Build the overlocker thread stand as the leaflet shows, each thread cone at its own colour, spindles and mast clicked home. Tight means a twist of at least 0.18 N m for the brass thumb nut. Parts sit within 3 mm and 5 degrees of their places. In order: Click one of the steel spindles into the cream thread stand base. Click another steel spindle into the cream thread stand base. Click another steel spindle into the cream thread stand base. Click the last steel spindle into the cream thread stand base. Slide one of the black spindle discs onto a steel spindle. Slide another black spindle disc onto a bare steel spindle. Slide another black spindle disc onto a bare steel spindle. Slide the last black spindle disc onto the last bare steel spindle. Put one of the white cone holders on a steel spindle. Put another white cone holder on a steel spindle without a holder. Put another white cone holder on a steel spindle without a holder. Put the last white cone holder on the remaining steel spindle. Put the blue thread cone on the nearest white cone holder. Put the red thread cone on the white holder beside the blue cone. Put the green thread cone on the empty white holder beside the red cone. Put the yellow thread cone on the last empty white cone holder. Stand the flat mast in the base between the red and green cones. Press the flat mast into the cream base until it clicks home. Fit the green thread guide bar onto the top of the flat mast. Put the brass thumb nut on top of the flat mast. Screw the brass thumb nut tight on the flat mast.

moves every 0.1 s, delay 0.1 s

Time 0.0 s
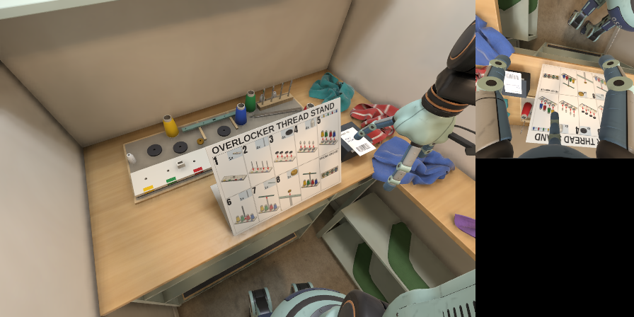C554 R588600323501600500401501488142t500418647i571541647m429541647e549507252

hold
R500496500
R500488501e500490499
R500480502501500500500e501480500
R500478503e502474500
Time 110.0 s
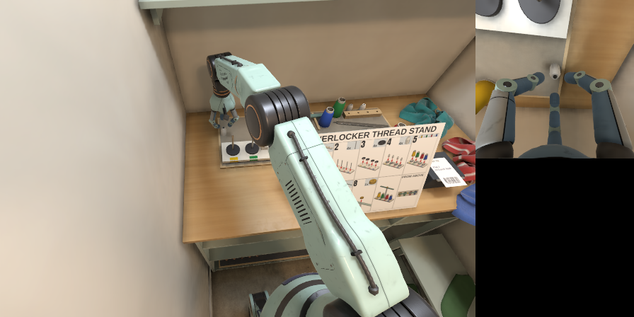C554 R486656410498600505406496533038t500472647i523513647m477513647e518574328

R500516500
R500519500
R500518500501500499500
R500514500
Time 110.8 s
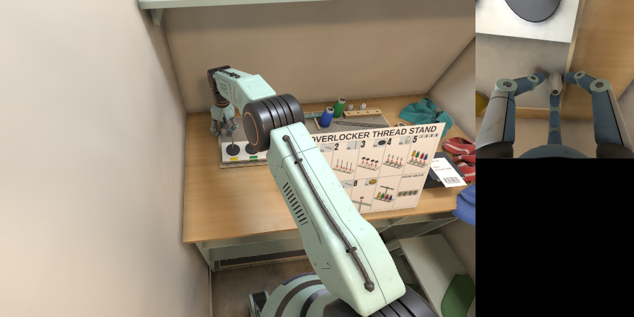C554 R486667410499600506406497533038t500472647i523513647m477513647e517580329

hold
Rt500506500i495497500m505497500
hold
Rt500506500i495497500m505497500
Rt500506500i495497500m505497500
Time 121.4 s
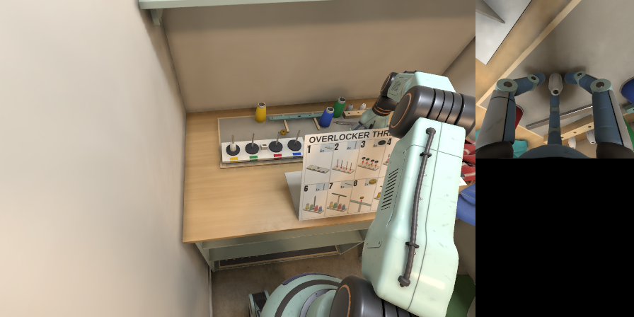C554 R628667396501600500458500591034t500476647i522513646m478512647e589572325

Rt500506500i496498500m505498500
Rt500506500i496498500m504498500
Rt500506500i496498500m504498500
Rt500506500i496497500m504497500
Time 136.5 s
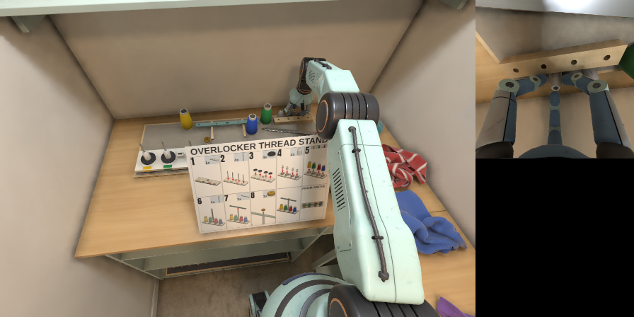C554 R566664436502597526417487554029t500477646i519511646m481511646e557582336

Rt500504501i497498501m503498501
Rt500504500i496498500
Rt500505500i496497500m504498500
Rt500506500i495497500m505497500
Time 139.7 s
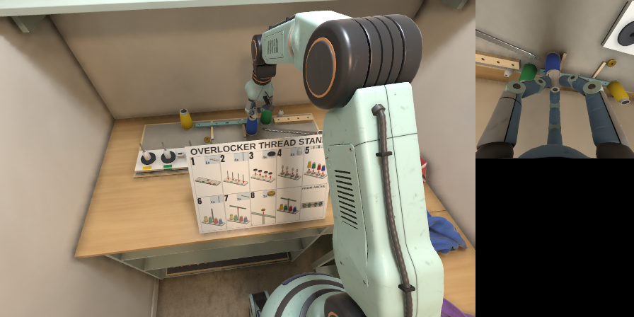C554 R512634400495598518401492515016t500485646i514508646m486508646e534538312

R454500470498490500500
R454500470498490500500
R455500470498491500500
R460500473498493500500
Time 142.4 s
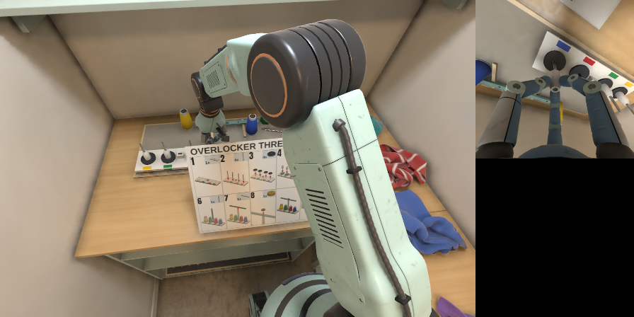C554 R476649378491599513401492492016t500485646i514508646m486508646e517540308

R500522500
R500516500
R500509500
R500505500
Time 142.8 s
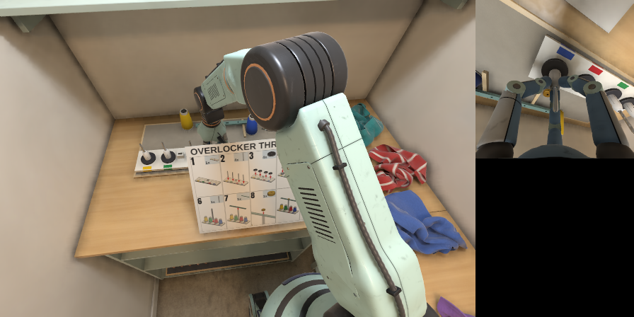C554 R476657378491599513401492492014t500486646i512508645m487508646e516543310

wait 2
Rt499506498i493495497m506496497
Rt500502499i497498499m502499499
R500501501t500499500i501501500m499501500
R500499501t500497500i503502500m497502500
R499493500t500495500i504502500m496502500
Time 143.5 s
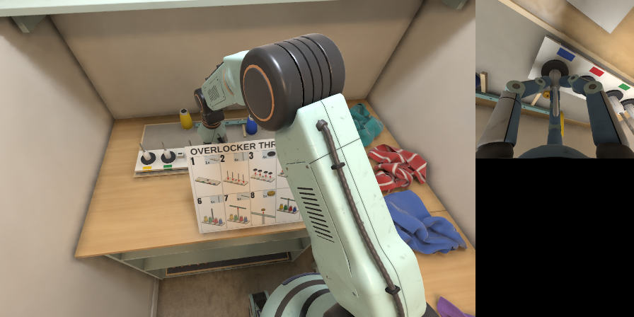C554 R476657378491599513401492492018t500484646i514509645m485509646e516543310

R499483500t500489500i510505500m491505500
R500471500i508504501
R503464501m495503500
R514468504500501499500t500498501
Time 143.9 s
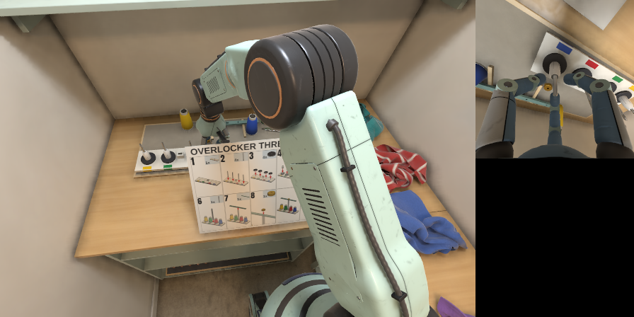C554 R477646378491599513401492492037t500474646i522514646m477513646e518538307

R527476508
R539488513500502500500
R546499516501503500500
R548503520501504499500
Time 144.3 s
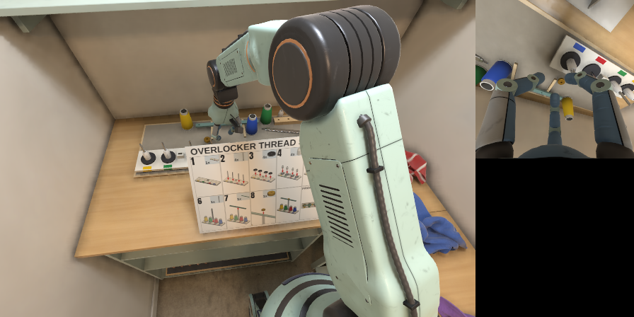C554 R493640383492599514400493495037t500473647i523514646m477514646e526534306

R546503523501504499500
R545502527501504499500
R544501531501504499500
R542501532502504499500
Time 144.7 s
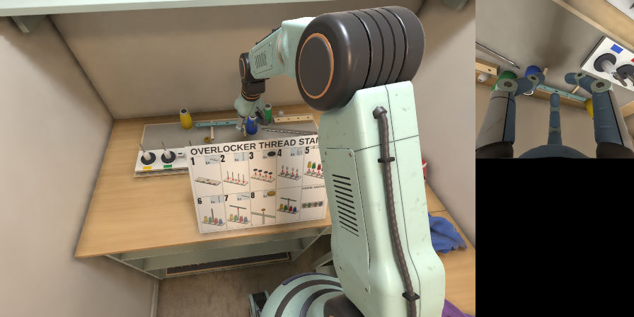C554 R513641395494599516400494501037t500473647i523514646m477514646e534537312

R541501532502504499500
R541500533502505499500
R540500532501505499500
R541502533501504499500
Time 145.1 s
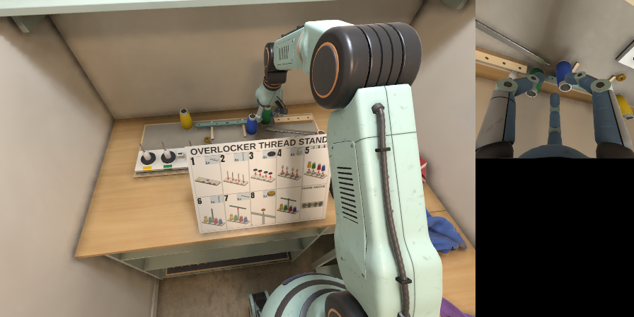C554 R531641409496598518400495508037t500473647i523514646m477514646e542544319

R539506535502504499500
R533514536502504499500
R526521536502503499500
R518524532502503499500
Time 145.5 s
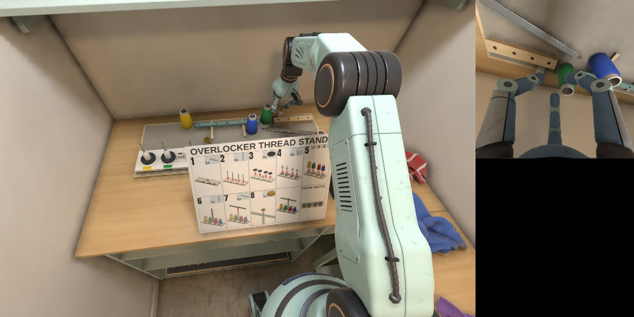C554 R546646425498598520401496513038t500473647i523514646m477514646e548561329

R511523527
R506519520501502500500
R504515515
R503509509
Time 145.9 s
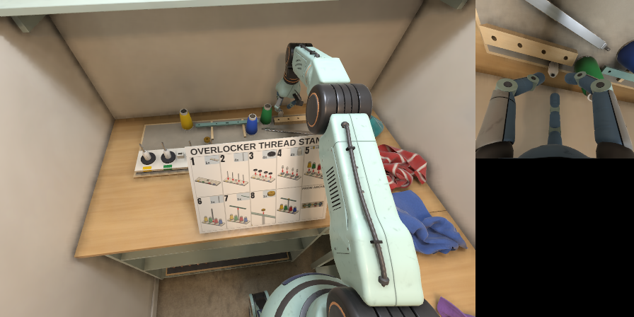C554 R550655434499598520401496516038t500473647i523514646m477514646e550579336

R501505505
R500501502
hold
hold
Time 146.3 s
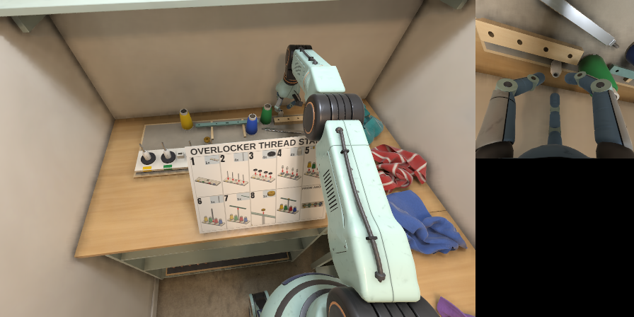C554 R550656435499598521401496516038t500473647i523514646m477514646e550583336

R500506501500500499500t500503499i498498499m502499499
R501513501t500506498i494496498m506496498
R501518501t500502499i499499500m501499500
R501517501t500504499i496497499m504497499
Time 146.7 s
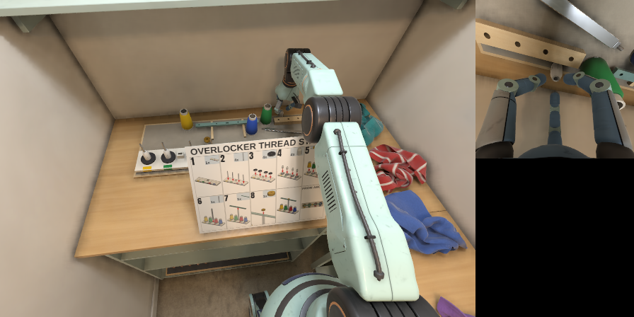C554 R550661436500598521401497516029t500477645i520511645m480511645e550586337

R500513500t500499501i501500501m499501501
R500507500501500500500t500503499i496498499m504498499
R500503500t500498501i502501501m498501501
R500501500
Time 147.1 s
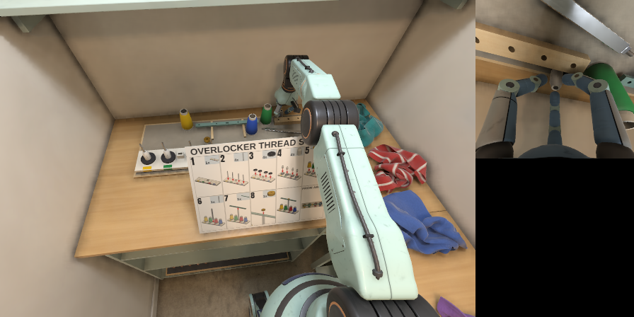C554 R550665436500598521401496516027t500478645i518511645m482511645e550587337

hold
hold
Rt500504500i497498500m503498500
hold
Rt500505500i496498500
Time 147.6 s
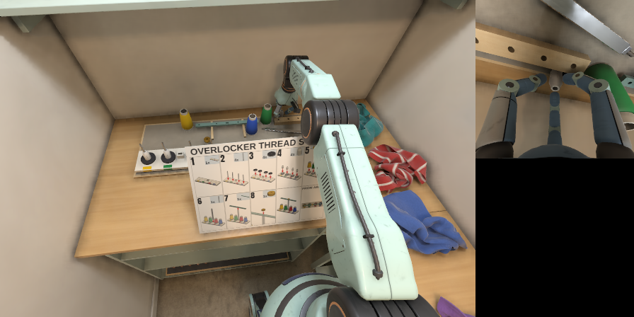C554 R550665436500598522401496516028t500478646i519511646m480511646e550587337

Rt500505500i496498500m503498500
Rt500504500m503498500
Rt500505500i496498500m503498500
Rt500499500i501500500m503498500
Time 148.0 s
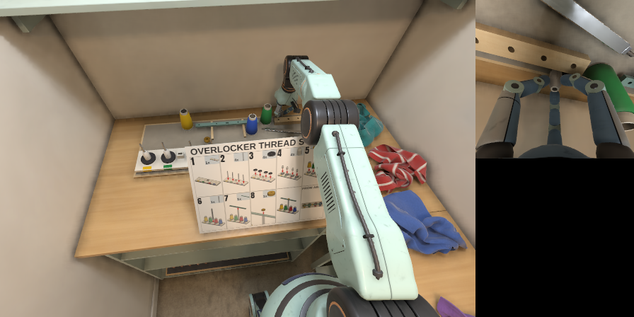C554 R550665436500598522401496516020t500483647i516510647m484509646e550587337

Rm504498501
Rt500503499i497498499m502499500
Rt500508498i492495497m505497497
Rt500507498
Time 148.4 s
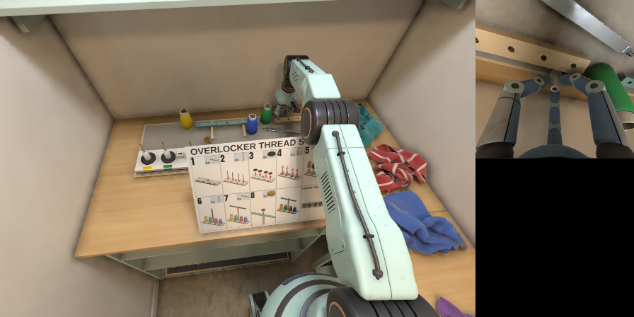C554 R550664436500598522401496516018t500484647i516509647m486508647e550587337

Rt500506497i492495496m506497496
Rt500506497m507496496
hold
hold
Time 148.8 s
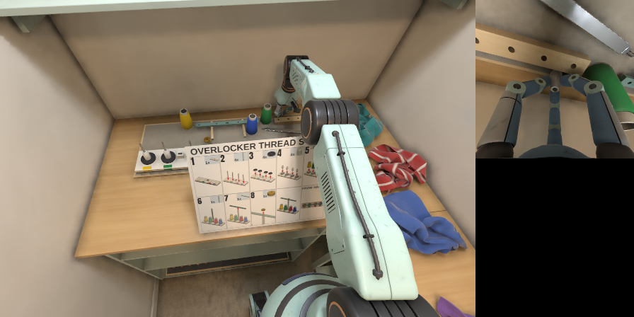C554 R550665436500598521401496516016t500485646i515509646m486508646e550587337

R500495500
R499488499
R497478496
R495472490
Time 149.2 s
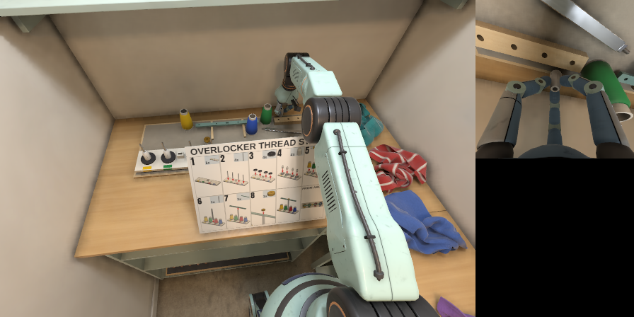C554 R550659435500598522401496516016t500485646i515509646m486508646e549582336

R488471478
R481473465i492495496m506497497
R477477458t500507497
R476481455499499499500i490494495m508496496
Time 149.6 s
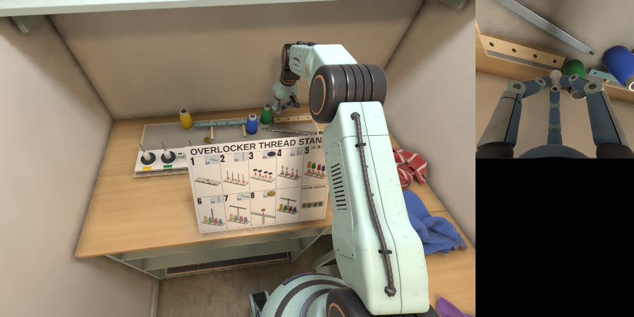C554 R543648422500597522401496516016t500485646i515509646m486508646e546556327

R475483455498496499500t500508496i489494494
R473484456498493500500t500509496i489493494m509495496
R468486460497492500500
R462488465497491499500
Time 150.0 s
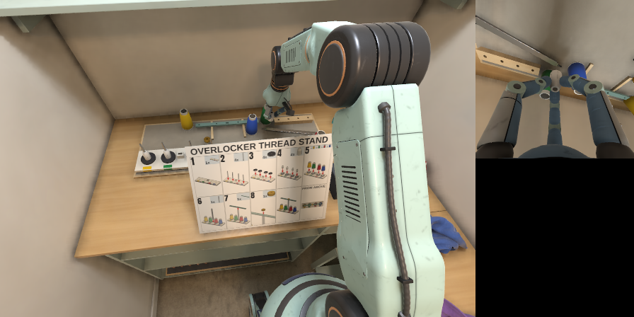C554 R530641403499598521400497508015t500486646i514509646m486508646e540539315

R455492473497490499500
R451495481497490500500
R449498487497489500500t500507497i491494495m508496496
R448499490498489500500t500505497i492495496m506497497
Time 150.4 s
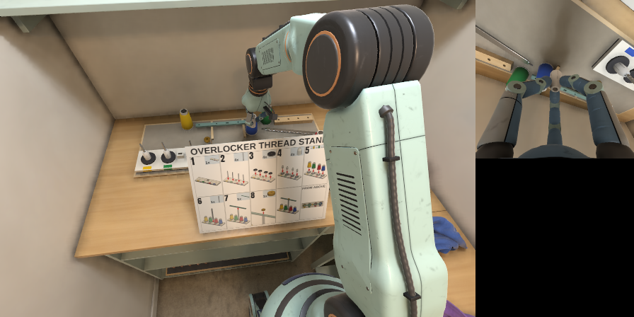C554 R509638394497598517400499492016t500486646i514509646m486508646e532536310

R448499490498489500500t500506497
R447499488498489500500
R448497486498489500500
R451496483498490500500
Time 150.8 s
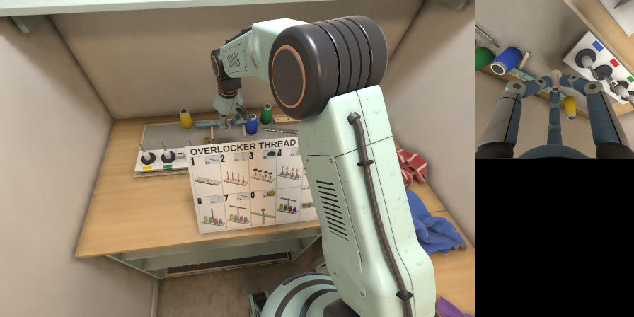C554 R486637389495599514403499476016t500485646i514509646m486508646e522538309

R451496480498490500500
R454496480499491500500
R460496482499493500500
R466496484499495500500
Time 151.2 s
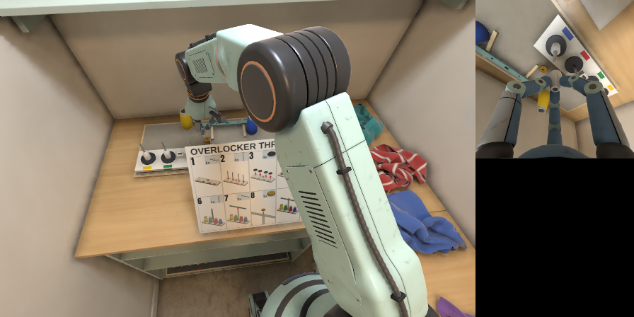C554 R466635380495599511407499463016t500485646i514509646m486508646e513540306

R474497488499496500500
R482498492499497500500
R490499495
R496500498500499501500
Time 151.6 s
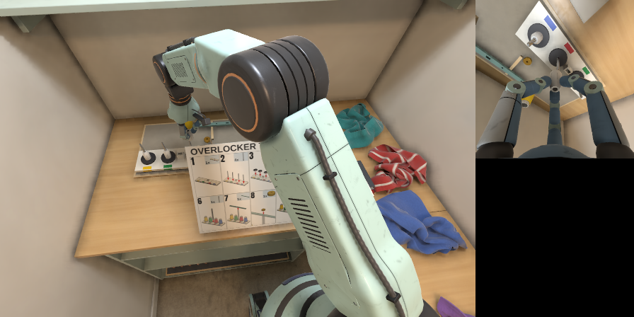C554 R458634376495599510409499459016t500485646i514509646m486508646e509542305

R499500500
hold
hold
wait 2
R500502501
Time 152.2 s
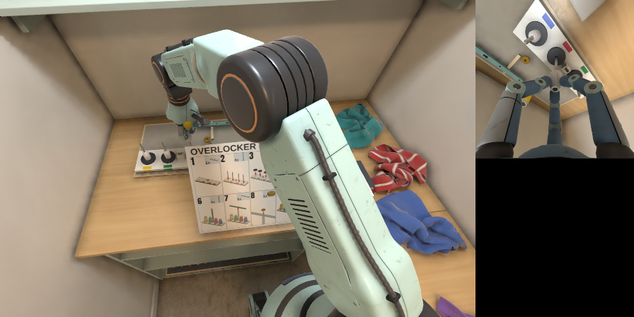C554 R457635376494599510409498459016t500485646i514509646m486508646e509542305

R500504501501500501500
R500506501
R500507500
R500508500
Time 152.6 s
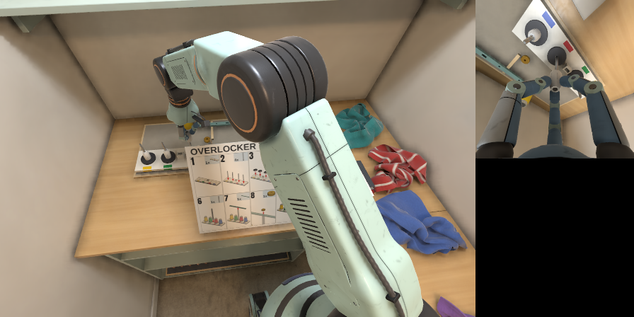C554 R457637377493599511409498459016t500485646i514509646m486508646e509542305

R500509500
R500511500
R500513500
R500519500
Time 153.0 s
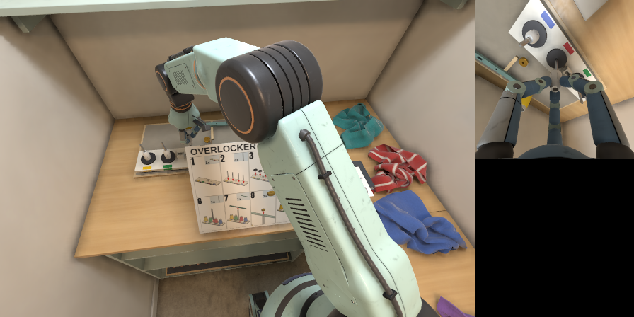C554 R457641377493599511409498459016t500485646i514509646m486508646e508543306

R500525500
R499528500
R500526500
R500522500
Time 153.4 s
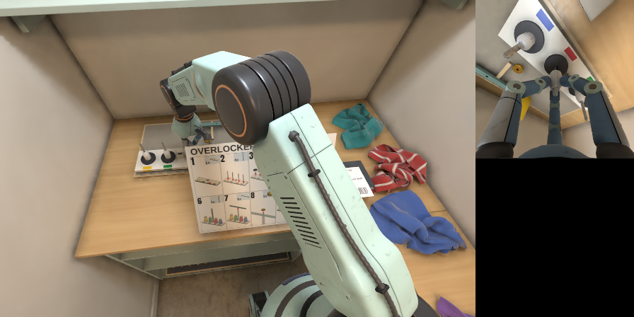C554 R457653377493599511409498459016t500485646i514509646m486508646e506549309

R500516500
R500510500
hold
R499501500
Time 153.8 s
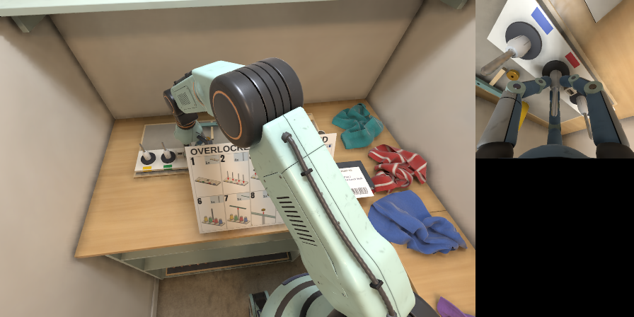C554 R457658377493599511409498459016t500485646i514509646m486508646e505551310

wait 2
R500500501t499505498i493496497m505498498
Rt500502499i498499499m502499499
R500499500t500499500i501500500m499500500
R500498500t500497500i503501500m497502500
R500493500t500495500i504502500m495503500
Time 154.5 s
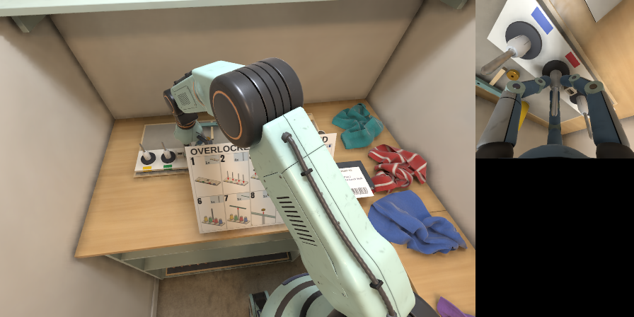C554 R457657377493599511409498459019t500484646i516510647m485509646e505551310

R500488500t500489500i509505500m491505500
R500480500t500491500i506503500m493504500
R500475500
R499474500m498501501
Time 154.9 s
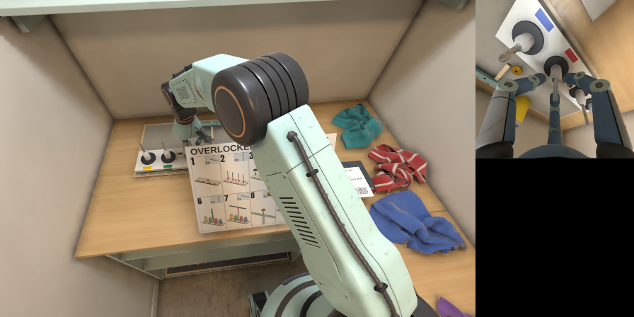C554 R457649377493599511409498459037t500474646i523514647m477513646e507547308

R500477500
R500482500
R500488500
R500494500
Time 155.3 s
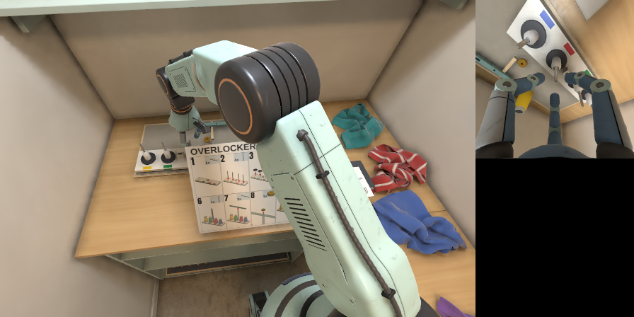C554 R457641377493599511409498459038t500473646i523514647m476514647e508544306

hold
hold
R507498505500502500500t500494500i506503500m495503500
R514496509500504500500t500493500m494503500
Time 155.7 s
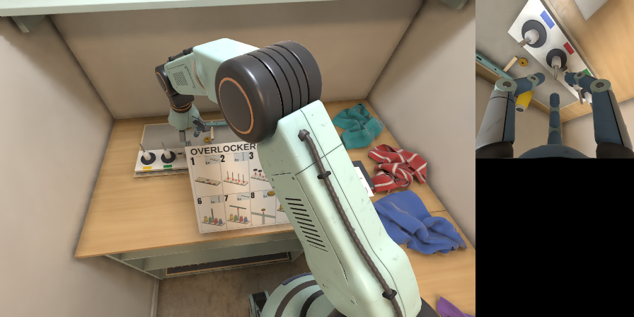C554 R458640377493599511408498460040t500472646i524514647m476514647e509544307

R523493515499507500500
R530492519498510500500
R536492523497513499500
R541493526497515499500
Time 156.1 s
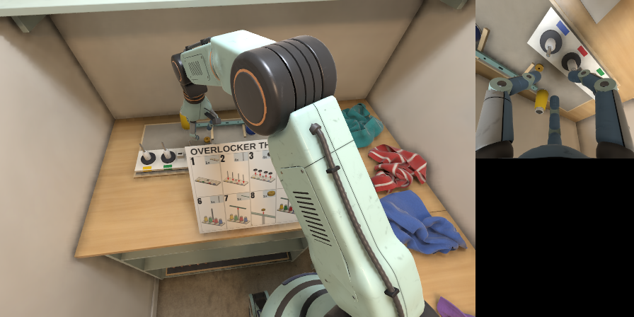C554 R471637385495599509404497473051t500466646i529517647m471517647e514544310

R543495527497517499500i501500500
R542498526497517499500
R542501527497518499500
R542503527498518499500
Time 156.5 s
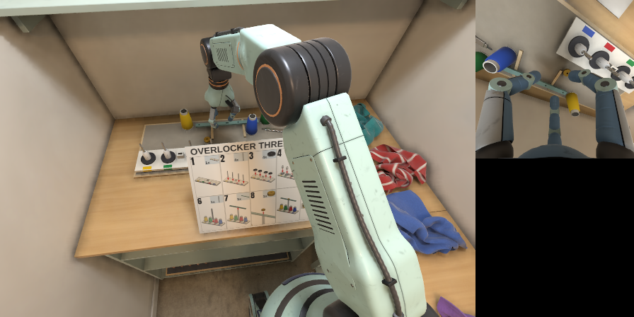C554 R490636397498600505400498500051t500466646i529517647m471517647e522548317

R542506526498517499500
R541509525497516499500
R536511523498513499500
R530512520499510499500
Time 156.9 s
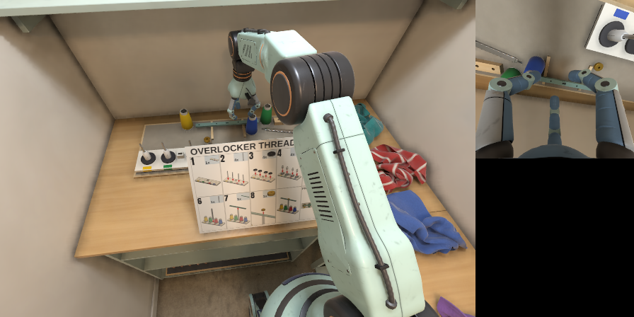C554 R508639408499600502403499524052t500466646i529517647m471517647e529557325

R522509514499507500500
R517507510499505500500
R510504506
R504502503500501499500
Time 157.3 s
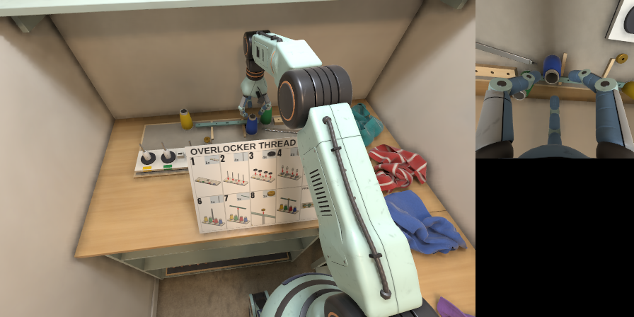C554 R516642412500600500405500532052t500466646i529517647m471517647e532564329

hold
R500500500
hold
hold
hold
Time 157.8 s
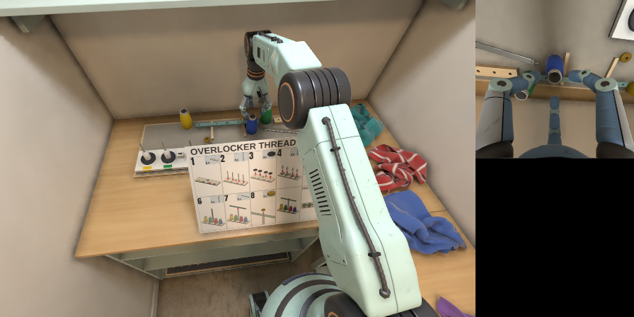C554 R516643413500600500405500532052t500466646i529517647m471517647e533564329

R500506501
R500512502
R501519502
R501523502
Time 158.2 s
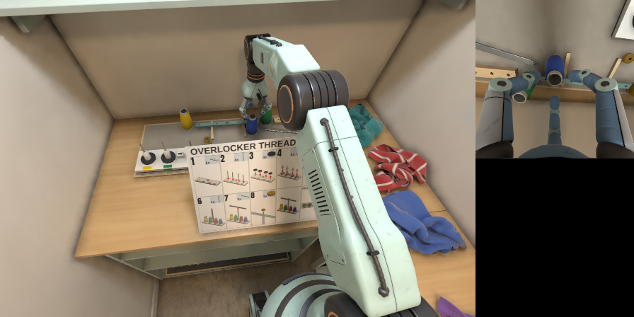C554 R516647413500600500405500532052t500466646i529517647m471517647e532567330

R500522501500500501500
R500517500
R500512499
R500506500
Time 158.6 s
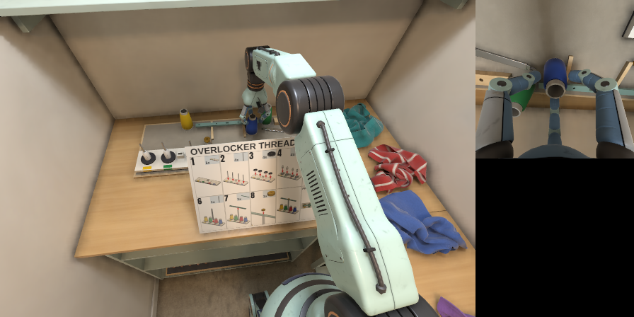C554 R516655413500600500405500532052t500466646i529517647m471517647e532570331

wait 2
R500500500
hold
Rt500504500i495498500m505497500
hold
Rt500504500i495498500m505497500
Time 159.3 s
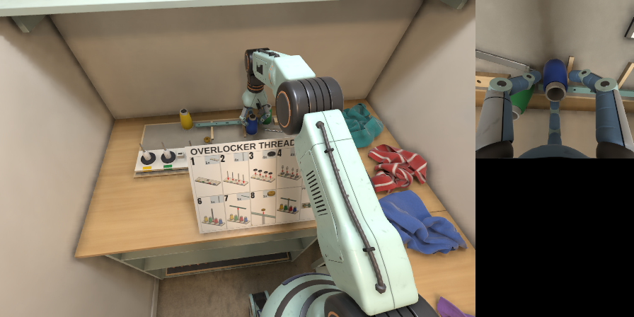C554 R516656413500600500405499532047t500468646i528516647m472515647e532570331

Rt500504501i496497500m505497500
Rt500504500i496497500m505497500
Rt500505500i496497500m505497500
Rt500501499i499500499m502499499
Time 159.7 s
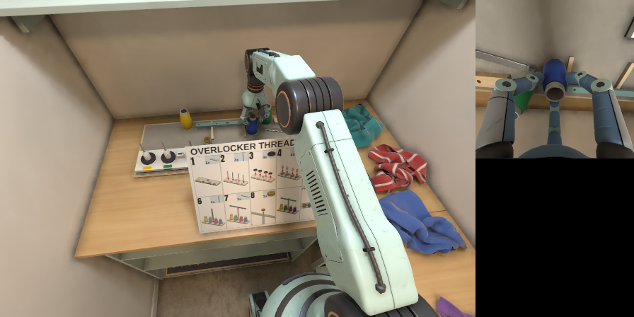C554 R516656414499600500405499532038t500473647i524513647m477512648e532570331

Rt500505498i493497497m507497497
Rt500509497i488494495m512494494
Rt500512496i485491494m516492493
hold
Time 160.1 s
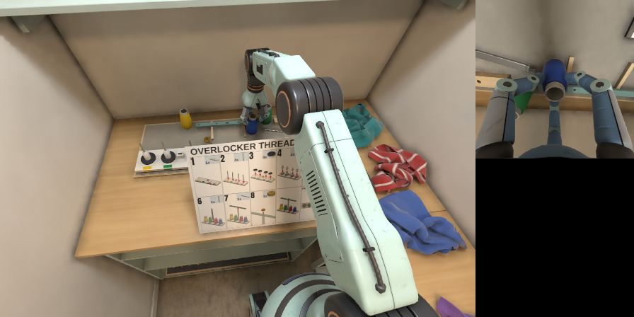C554 R516656413500600500405499532035t500474646i523513646m478512647e532570331

Ri486492494
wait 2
R500494500
R499488498
R495480493
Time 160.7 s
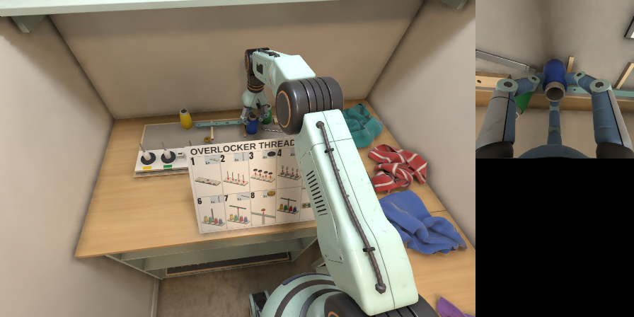C554 R516654413500600500405499532035t500474646i523513646m478512647e532569331

R490475487
R482472477500498500500
R475473469500496500500
R469470470500494500500
